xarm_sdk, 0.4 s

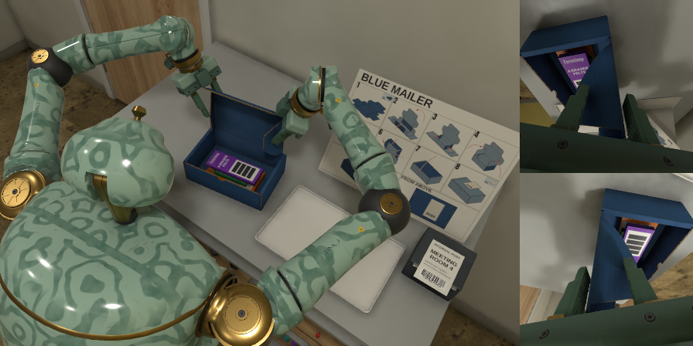R 598 -71 955, -1 45 -89, -91 -37 -17, 44. L 592 115 956, 1 -44 -90, 93 -33 17, 45. Base. Camera -46 -354 1701, 54 28 -80, 48 -88 2
right.set_servo_cartesian([598.5, -71.3, 955.2, -169.0, 24.3, -63.4])
right.set_gripper_position(340)
left.set_servo_cartesian([592.5, 114.6, 956.1, 169.3, 24.0, 66.1])
left.set_gripper_position(344)
base.move(0.0, 0.0, 0.0)

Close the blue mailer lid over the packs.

right.set_servo_cartesian([583.8, -70.7, 946.9, -158.2, 21.1, -58.1])
right.set_gripper_position(179)
left.set_servo_cartesian([577.7, 113.9, 947.7, 158.4, 21.2, 60.7])
left.set_gripper_position(182)
base.move(0.0, -0.2, 0.0)
